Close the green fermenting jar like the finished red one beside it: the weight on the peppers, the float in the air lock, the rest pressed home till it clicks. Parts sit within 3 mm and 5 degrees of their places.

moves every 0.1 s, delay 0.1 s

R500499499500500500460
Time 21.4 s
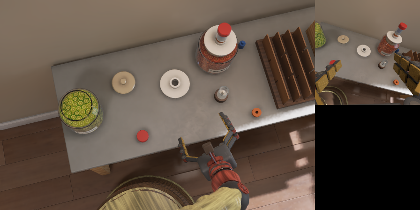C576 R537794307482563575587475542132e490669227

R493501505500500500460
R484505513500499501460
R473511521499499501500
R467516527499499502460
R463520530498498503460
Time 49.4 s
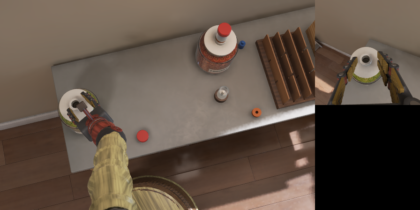C576 R442810329454571554576499565056e486675236

R555488495500506500500e505494479
R558496497500507501500
R559499498500508501500
R559502499500509500500
R560504500501510500500
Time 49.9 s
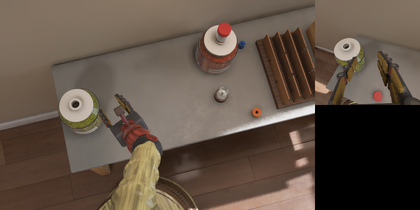C576 R470805326459570559582500557056e488671227

R560506500501510500500
R559507500501510499500
R559508501501510499500
R559509500500511500500
R559510501499511499500
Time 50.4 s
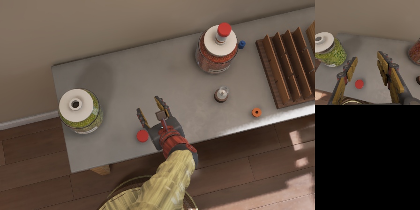C576 R500809326469568567591500542056e492672233

R558511501498511498500
R558512501497511498500
R558512501495512498500
R558513501493512497500
R558514501492511497500
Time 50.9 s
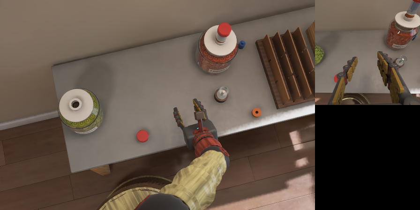C576 R531816326483572567597501524056e504675242

R557515500491511497500
R557515501490511497500
R556516501490510498500
R556517501490510498500
R555519501490510498500
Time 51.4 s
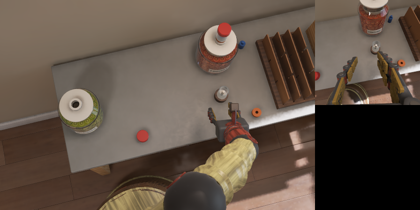C576 R560825327495583556600501507056e519678252

R554521502491509498500
R553523502492509499500
R552526503493508499500
R547530505494507499500
R540534505496506499500
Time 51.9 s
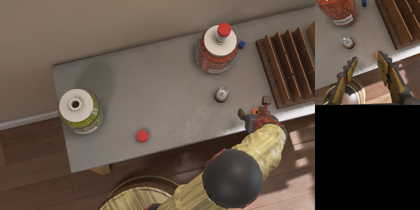C576 R587838328502590543600501493056e537686263

R527532505498505499500
R513527504
R504515502500502499500
R501505501
hold
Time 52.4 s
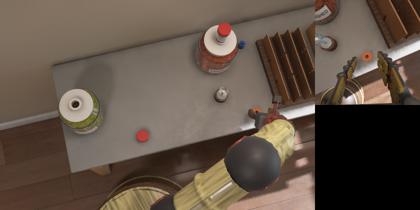C576 R597851331505592540599501487056e549698270

hold
hold
hold
hold
R499499498
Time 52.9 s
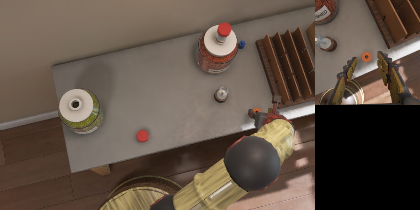C576 R597851331505592540599500486056e549698271

R498498498
hold
R499498499
hold
hold
